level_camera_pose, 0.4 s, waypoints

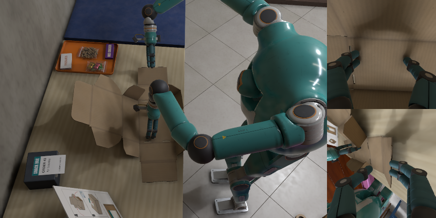R -9 1093 1045, 6 72 -69, -5 70 72, 37, tips 0 -29 146, 12 26 146, -12 25 146. L -10 1151 749, -14 99 -2, -7 2 100, 100, tips 0 59 145, 12 -57 147, -12 -58 146. Base. Camera 1171, 3 81 59, 100 -4 0
R498773511506572431495570572037t500500500i500500500m500500500 L498788437486599498493502600100t500500500i500500500m500500500 B500500500

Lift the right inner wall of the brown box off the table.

R498767499506578438495562578036t500500499i500498501m500499501 L498791437486599497493502600085m500513503
